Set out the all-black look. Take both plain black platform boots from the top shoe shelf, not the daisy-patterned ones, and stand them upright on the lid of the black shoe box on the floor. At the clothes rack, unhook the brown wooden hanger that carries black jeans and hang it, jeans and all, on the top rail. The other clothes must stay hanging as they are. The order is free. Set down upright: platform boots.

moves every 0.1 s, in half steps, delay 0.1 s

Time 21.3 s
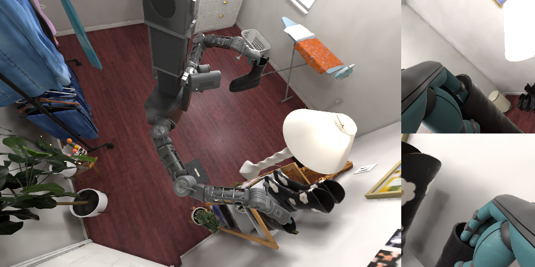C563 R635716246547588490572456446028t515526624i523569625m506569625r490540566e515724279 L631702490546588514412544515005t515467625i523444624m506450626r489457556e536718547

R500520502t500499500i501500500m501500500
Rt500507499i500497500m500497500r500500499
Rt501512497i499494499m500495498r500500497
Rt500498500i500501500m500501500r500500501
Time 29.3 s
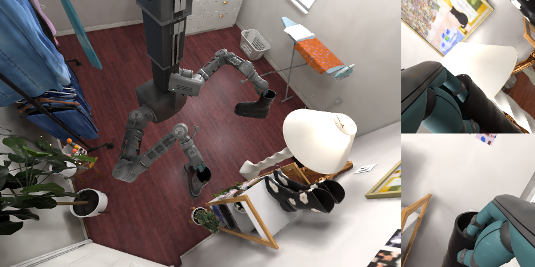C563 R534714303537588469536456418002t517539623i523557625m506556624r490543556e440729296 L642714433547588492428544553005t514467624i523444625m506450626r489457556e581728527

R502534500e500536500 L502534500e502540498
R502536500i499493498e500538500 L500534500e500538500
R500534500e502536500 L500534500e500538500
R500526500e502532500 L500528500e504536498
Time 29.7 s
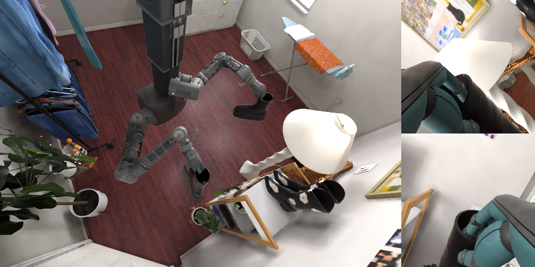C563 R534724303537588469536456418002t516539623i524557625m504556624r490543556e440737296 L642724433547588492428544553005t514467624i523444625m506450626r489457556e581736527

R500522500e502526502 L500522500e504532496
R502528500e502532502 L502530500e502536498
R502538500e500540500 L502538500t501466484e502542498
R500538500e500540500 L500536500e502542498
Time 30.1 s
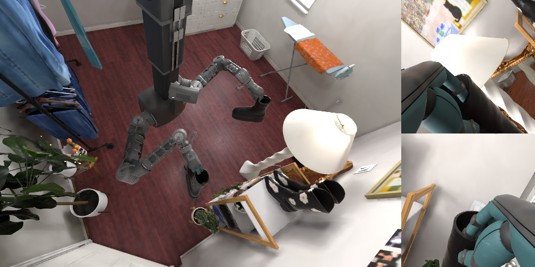C563 R534731303536588469536456418002t516539623i524557625m504556624r490543556e440744297 L642731433547588492428544553005t514467624i523444625m506450626r489457556e581743527

R500534500e500538500 L500532500e502540498
R500534500e502538500 L500534500e502540498
R502534500e502536500 L500534500e500538500
R502532500e500534500 L500532498e502536498
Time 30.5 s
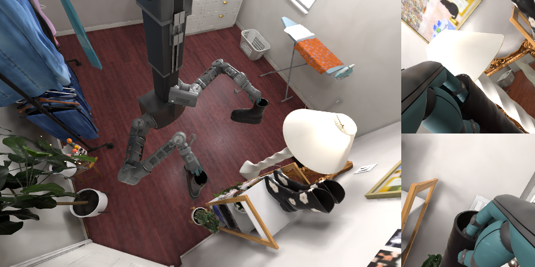C563 R534740303537588469536456418002t516539623i524557625m504556624r490543556e440753296 L642740433547588492428544553005t515467624i523444625m506450626r489457556e581752527

R500532500e500536500 L502534500e502538498
R500530500e502536500 L502530500e504540496
R500534500e500538500 L500534500e502540498
R502534500e500536500 L500534500e502538498
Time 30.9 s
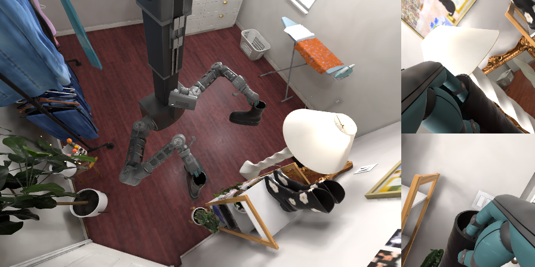C563 R534748303537588469536456418002t516539623i524557625m504556624r490543556e440761296 L642747433548588492428544553005t515467624i523444625m506450626r489457556e581760527

R500532500e500534500 L500532500e502536498
R500528500e500532500 L500528500e502534498
R502530500e500534500 L502530498e502534498
R502526498e504534502 L502526500e507540495
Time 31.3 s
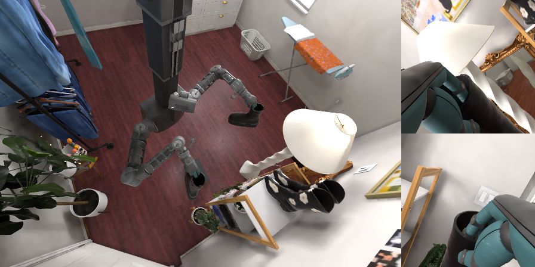C563 R534756303537588469536456418002t516539623i524557625m504556624r490543556e440769296 L642755433548588492428544553005t515467624i523444625m506450626r489457556e581768527

R502518500e506528501 L500518500e513540490
R500506500 L500506500e507522493
hold
hold
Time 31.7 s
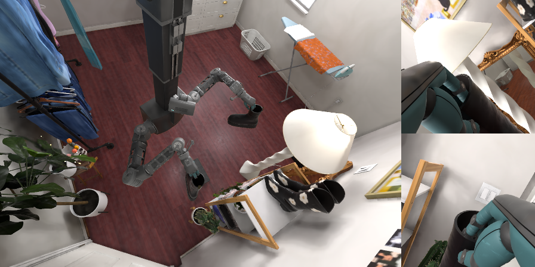C563 R534760303537588469536456418002t516539623i524557625m504556624r490543556e440775297 L642759434548588492428544553005t515467624i523444625m506450626r489457556e582775526

hold
hold
R502500500 L500498498
R505516506500498500500 L493516491500502500500
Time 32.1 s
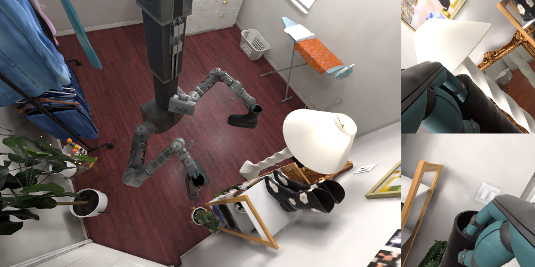C563 R534760303537588469536456418002t516539623i524557625m504556624r490543556e440775297 L642760434547588492428544553005t515467624i523444625m506450626r489457556e582775526

R508538515500496500500 L486538483500506500500
R511566525500494500500 L477564474500510500500
R516586530500494500500e492532497 L470584465500512500500
R520596532500492500500 L473594459500512500500
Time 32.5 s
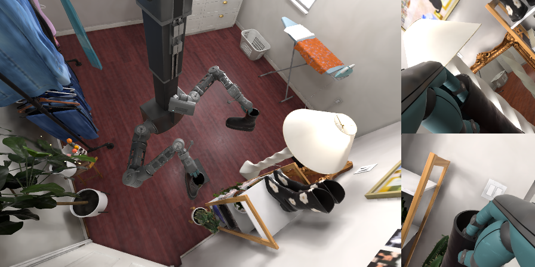C563 R536771307537588470538456419002t516539623i524557625m504556624r490543556e440779296 L638770429547588490430544557005t515467624i523444625m506450626r489457556e578773529

R522596532500492500500 L481596454500512500500
R523596530502492502500 L488594451502514500500
R523594530502492502500 L492592449502514500500t502465484
R523594530500492500500e508538503 L492594451500512500500
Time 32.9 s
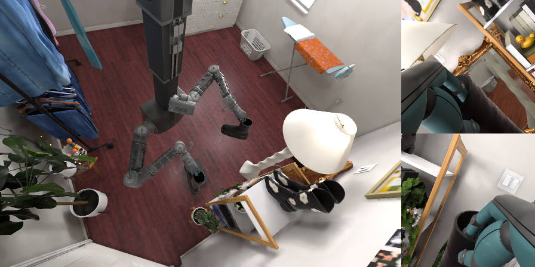C563 R540792314538588473543457420002t516539623i524557625m504556624r490543556e439788296 L634792419545588486436543564005t515467624i523444625m506450626r489457556e576772530

R524594532500492500500e510536503 L491596453500512500500
R520594532500492500500t501529485i498492496m501485491e511540505 L485596453500512500500
R519594530502492500500e507546505 L483594456500512500500
R518594532502492500500e509544507 L479594458500512500500
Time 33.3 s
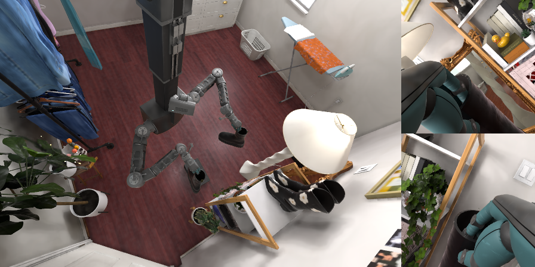C563 R544813321539589476548458423002t516539623i523556625m508556624r490543556e441797296 L631813409543588483442542569005t515467625i523444625m506450626r489457556e583776526

R516596532500492502500i499493498m496486492e511544509 L473594461502512500500
R514594533500492502500e511544511 L464592466502510500500
R510594533500492500500e507542511 L458590469500510500500
R508594537500492500500e510544513 L450590471500512500500
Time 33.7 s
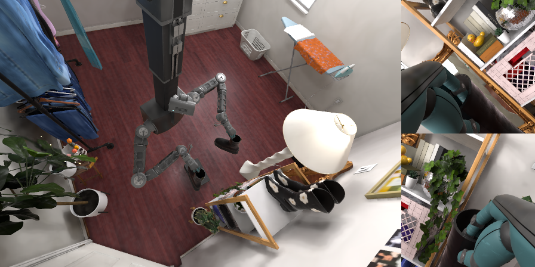C563 R548834328540589479553459425002t516539623i523556625m510556624r490543556e444806298 L625834401541589480447541574005t515467625i523444625m506450626r489457556e590783519

R506594538500492500500e508546515 L446588472500512500500
R508594537500492500500t502529485i499494498m495485491e510544517 L447586474502512500500
R510596535500492500500e512544519 L450586471502512500500
R512594533502492500500e514542521 L452588469500512500500
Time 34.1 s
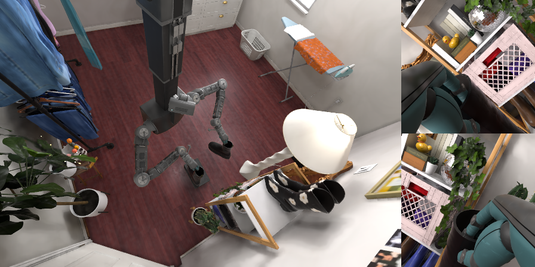C563 R549856336540590482557460428002t516539623i523556625m510556624r490543556e446816302 L613854395539589478454540579005t515467625i523444625m506450626r489457556e595792513

R514594533502492500500e514542521 L454590469500512500500
R514594533500490500500e517540524 L454590467500512500500
R514594533500490502500e519540526 L456590467500514500500
R516594532500492500500e521540528 L458590467500514500500
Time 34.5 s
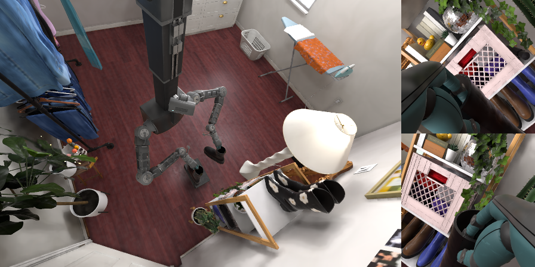C563 R552877343541590485561460432002t517539623i523556625m509556624r490543556e449826306 L603875388536590474460540583005t515467625i523444625m506450626r489457556e598806505

R516594532502492500500e524542532 L458592467502512500500
R516594532502492500500e524540532 L460590464502512500500
R516594530500492500500e524540536 L460590462500514500500
R516594530500492500500e524538537 L460590464500514500500
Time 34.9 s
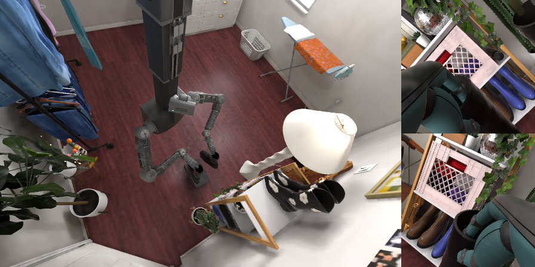C563 R555899351541590488565461435002t517539623i523556625m509556624r490543556e454834313 L594895381533590472469538587005t515467625i523444625m506450626r489457556e597821496

R514594531502492502500m496484490e525538539 L460592466500512502500
R511590525502494502500e523536540 L464592470500510502500
R508586519500494500500e521534542 L469592473500510500500
R508578513t503529485m501486492e519530540 L478586480500508500500
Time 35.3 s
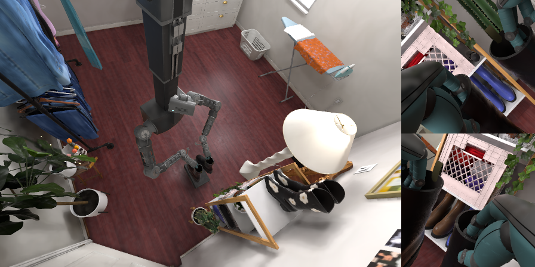C563 R558917356541591490568463437002t516539623i523557625m504555624r490543556e459843321 L587914374530591470475538589005t515467625i523444625m506450626r489457556e592835486

R505574509500498500500e517528540 L484580486500504500500
R504572504e517526540 L495576493500502500500
R504570498e517524540 L500574496
R508558485e516518532 L509564489
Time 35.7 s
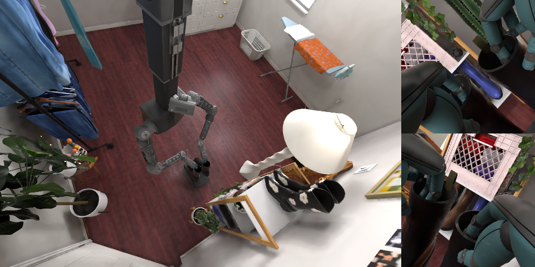C563 R559937359541591491569462439002t516539623i523557625m505555624r490543556e463849330 L583935371529591469479537590005t516467625i523444625m506450626r489457556e585844479

R515542472e517510522 L514552478
R520528462e515504512 L520534466
R524518459e515500508 L524522459
R522512463e515502506 L524516461
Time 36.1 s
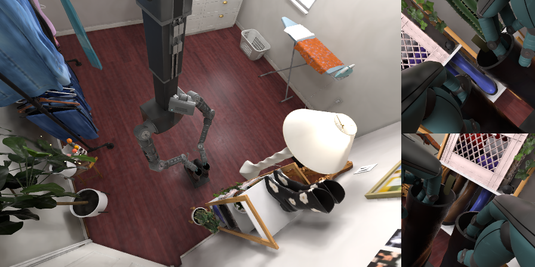C563 R561946353541591491569463439002t516539623i523557625m505556624r490543556e467852336 L585946366528591469479537590005t515467625i523443625m506450626r489457556e580850471

R518512468t501529485m500485491e515500506 L520514467i499505498
R517512470 L519512472
R517512472 L517512472
R515508476 L515510476498500496500
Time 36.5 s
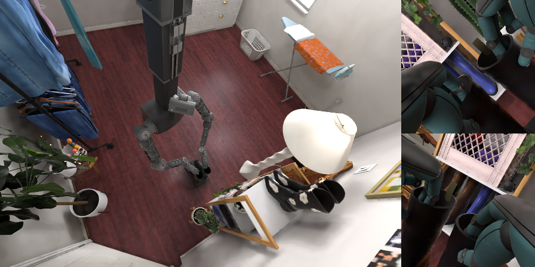C563 R565950347541591492570463439002t516540623i523558626m505556624r490543556e470851338 L589950360528591470478537590006t515467624i523442625m506449627r489457556e577853463

R510504481 L512506481
R507500489 L507500489
L506496495
Rt500528486m500483490
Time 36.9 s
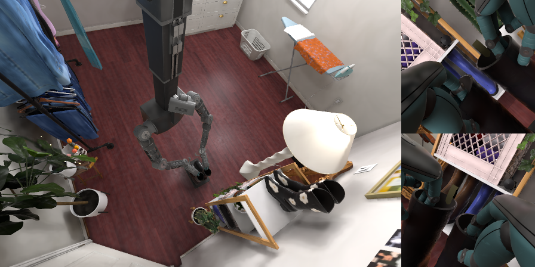C563 R567952344541591492570463438003t516540623i523558626m505557625r490543556e472852340 L591952357528591470478537590007t515467624i523441625m507448627r489457556e575854458

hold
R502498496 L504496496t501467484i500508498m497522486
R505502489m495483488 L507500491
R508504485 L510504485
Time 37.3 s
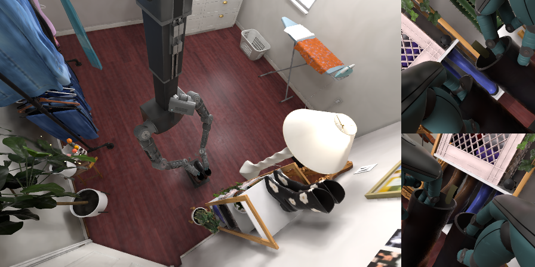C563 R567952344541591492570463438002t517540623i523558626m510557625r490543556e472852340 L591952356528591470478537590007t515467624i523441625m507448627r489457556e575854458

R509504489
R505502491
hold
Rt499527486i499492497m495481488
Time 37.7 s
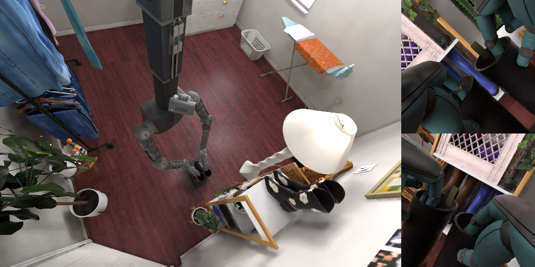C563 R568952343541591492570463439002t517540623i524558626m510557624r490543556e472852341 L592952355528591470478537590007t515467624i524441625m507448627r489457556e574854456

R502494498 L502494498500500498500
hold
L504496498
Lt502467485m496522485
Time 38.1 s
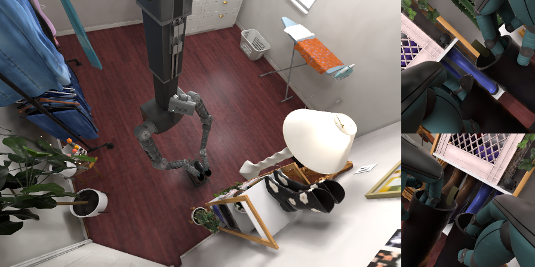C563 R568952343541591492570463438002t517540623i523558625m505557625r490543556e472852340 L592952355528591471477536591007t515467624i524441625m507448627r489457556e574854456

R504496498
L504494498500500498500
R502494498
hold
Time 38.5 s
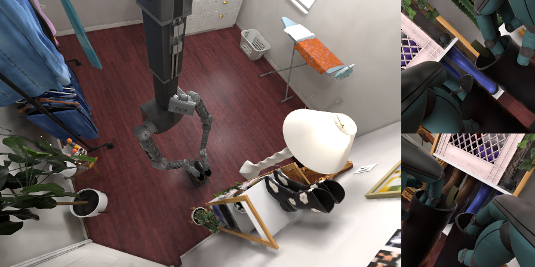C563 R568952343541591492570463438002t516540623i523558625m505557625r490543556e472852340 L592952355528592472477535591007t515467624i524442625m507448627r489457556e574854456

L502496498
hold
L504494498500500498500t503467485
hold
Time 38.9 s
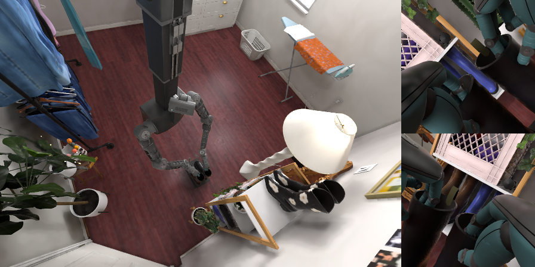C563 R567952343541591492569463438002t516540623i523558625m505557625r490543556e472852340 L592952355528592472477535591007t515467624i524442625m507448627r489457556e574854456

hold
R502496498
Rt499525489i499493498m500483490 Lt503468486i499506498m497519488
R504500498500500500500t499512495i500497499m500491495 L504500498498500500500t501484495i499503499m498511494
R504500498t501500500i501500500m501500500 Lt500501500i500499500m501500500
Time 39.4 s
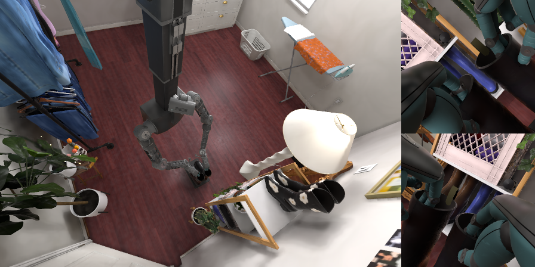C563 R567952343541591492569463438002t516540623i523558625m504557625r490543556e472852340 L592952355528592472477534591007t515467624i524442625m507448627r489457556e575854456

Rt501498500i501502500m502502500 Lt500502500i500498500m500498500
Rt500496500i500504500m500504500 Lt500504500i500496500m500496500
Ri500504500 Lt500505499i500493500m500487499r500501503
Ri500504500 Li500493500m500485499r500501505
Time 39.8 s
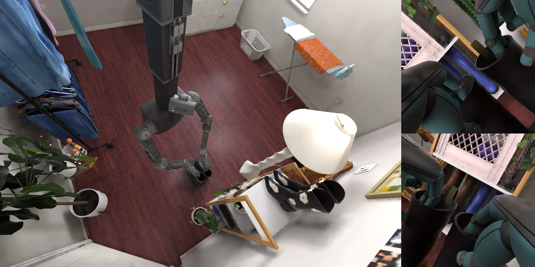C563 R568952342541591492570463438008t517537623i523560625m505560625r490543556e472852340 L592952355528592472477535591013t515470625i523439625m508445628r489457556e574854456

Lt500499500i500498500m499493498r500501505
Rt499497501m501501500r500498504 Lm499499499r500501506
R500500498t499495501i500502500m501502500r500499505 L498500500498502498500m499502499
R502500498i500501500r500499506 L500498500496504498500t500501500i500499500m499499500r501501504
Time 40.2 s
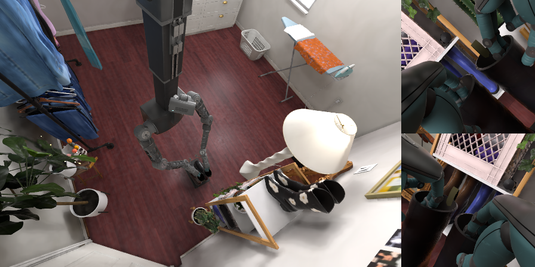C563 R568951342541591492569463438013t516535623i523563625m505562625r490542557e472852340 L592952355528592472477535591023t515472624i523434625m507434626r490458562e574854456

R504486498498500500500t499493501i500504500m501505500r500499506 L502490500
R502462500t499497500i500501500m501502500r500499505 L502478500r500501502
R496438498500502498500t500495500i500504500m500504500 L502460500t500502500i500498500m500498500
R492422497498504498500t500497500i500502500e471472441 L500442498t500501500i500499500
